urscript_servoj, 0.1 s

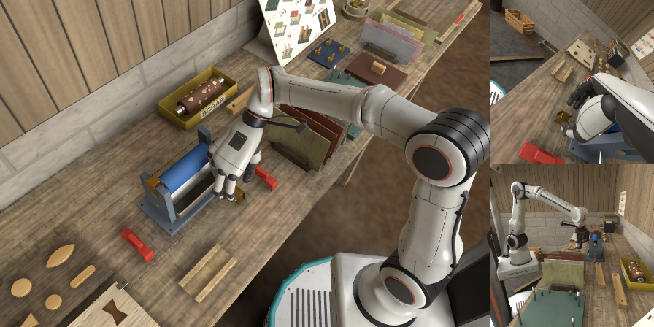R joints 44 12 105 11 89 -139, 471 -220 77, -1 1 -100, 57 82 0, 46, tips 22 32 177, 33 100 178, 8 100 178, -14 57 93, -31 56 85. Torso joints 380. Base. Camera 449 299 915, 1 -58 -82, -99 -9 5
servoj([0.7679, 0.2073, 1.8316, 0.2007, 1.5550, -2.4332])
rq_move(168)
set_thumb([0.022, 0.032, 0.177])
set_index([0.033, 0.100, 0.178])
set_middle([0.008, 0.100, 0.178])
set_ring([-0.014, 0.057, 0.093])
set_little([-0.031, 0.056, 0.085])
set_torso([0.380])
set_base([0.000, 0.000, 0.0000])

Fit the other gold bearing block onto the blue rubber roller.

servoj([0.7680, 0.2183, 1.8490, 0.2165, 1.5217, -2.4394])
rq_move(183)
set_thumb([0.022, 0.038, 0.176])
set_index([0.033, 0.097, 0.178])
set_middle([0.008, 0.097, 0.178])
set_ring([-0.014, 0.056, 0.093])
set_little([-0.030, 0.055, 0.084])
